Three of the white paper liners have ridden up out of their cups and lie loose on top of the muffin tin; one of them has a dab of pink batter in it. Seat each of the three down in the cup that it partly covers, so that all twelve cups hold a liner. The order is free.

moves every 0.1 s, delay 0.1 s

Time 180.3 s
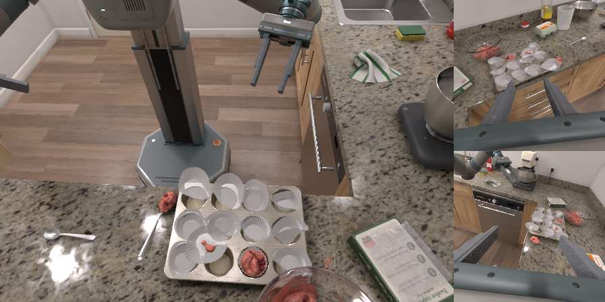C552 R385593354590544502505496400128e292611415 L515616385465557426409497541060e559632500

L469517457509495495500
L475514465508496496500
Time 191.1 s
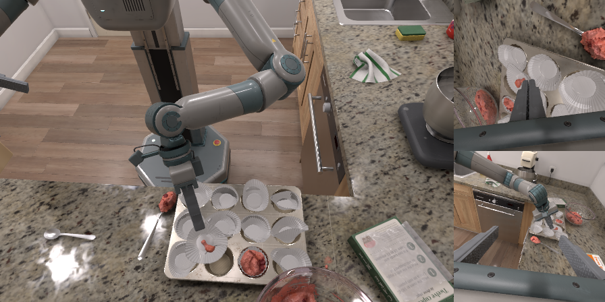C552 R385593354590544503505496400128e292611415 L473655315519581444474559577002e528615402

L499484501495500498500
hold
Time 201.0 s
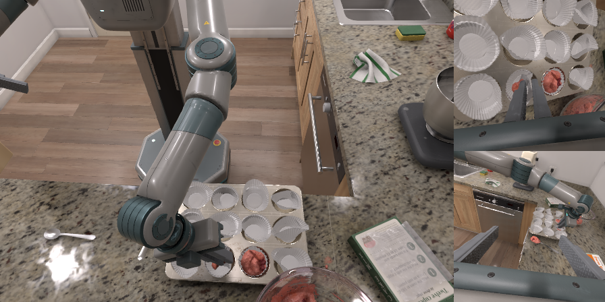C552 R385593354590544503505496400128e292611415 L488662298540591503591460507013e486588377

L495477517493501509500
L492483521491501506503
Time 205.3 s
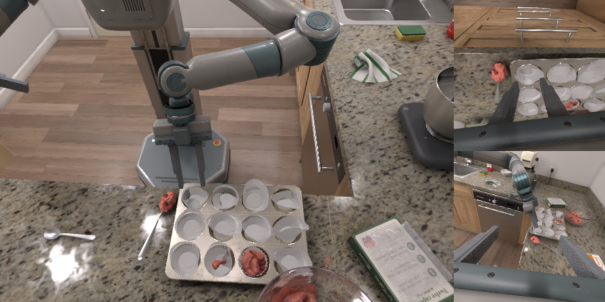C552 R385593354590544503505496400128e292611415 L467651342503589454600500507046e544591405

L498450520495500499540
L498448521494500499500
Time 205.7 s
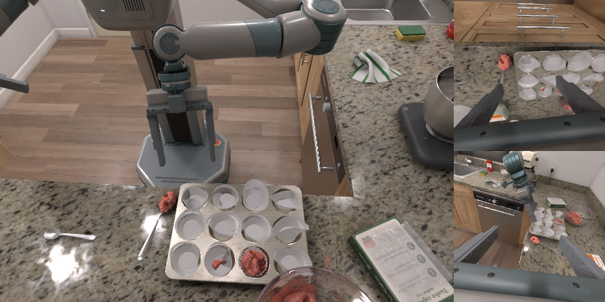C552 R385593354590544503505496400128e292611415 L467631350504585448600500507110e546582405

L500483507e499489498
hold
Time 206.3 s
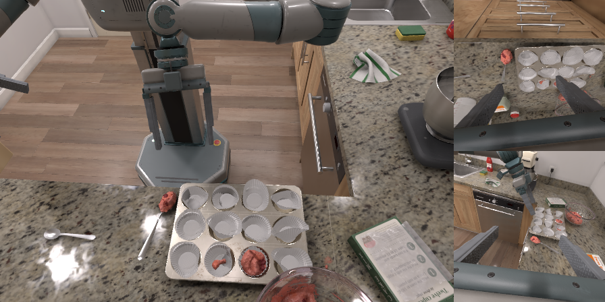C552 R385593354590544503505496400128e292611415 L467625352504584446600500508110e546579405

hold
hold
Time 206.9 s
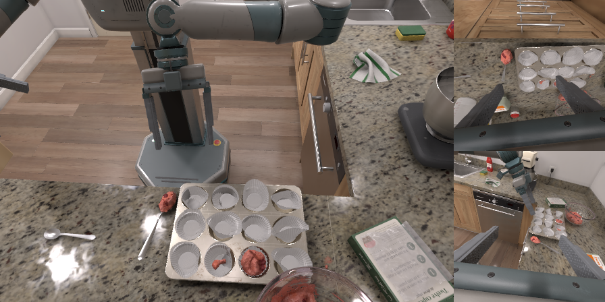C552 R385593354590544502505496400128e292611415 L467625352504584446600500507110e546579405

hold
hold
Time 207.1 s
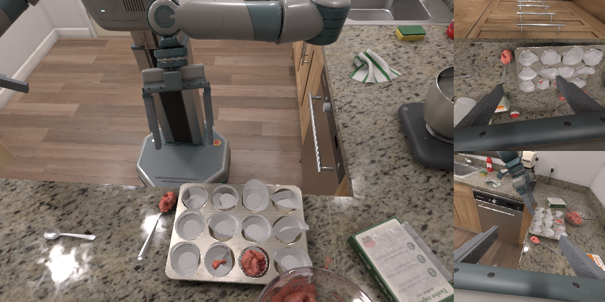C552 R385593354590544502505496400128e292611415 L467625352504584446600500507110e546579405

done
